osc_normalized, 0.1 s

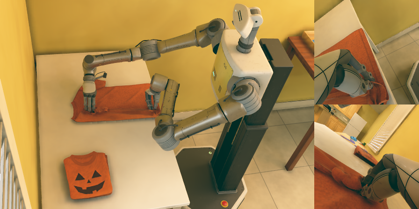R 726 -137 804, 3 47 -88, 5 88 47, 0, tips 17 43 135, 26 56 136, 6 56 136, -11 51 132. L 382 -137 807, -9 32 -94, -23 91 34, 0, tips 18 -48 133, 28 -57 137, 3 -51 135, -12 -50 131. Base. Camera 754 1275 2365, -18 -66 -72, -98 14 12

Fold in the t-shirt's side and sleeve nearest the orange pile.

[-0.005, 0.015, 0.044, -0.023, -0.010, -0.013, 1.00, 0.000, 0.000, 0.000, 0.000, 0.000, 0.000, 0.000, 0.000, 0.000, 0.000, 0.000, 0.000, -0.005, 0.011, 0.026, -0.023, -0.010, -0.021, 1.00, 0.000, 0.000, 0.000, 0.000, 0.000, 0.000, 0.000, 0.000, 0.000, 0.000, 0.000, 0.000, 0.000, 0.000, 0.000]
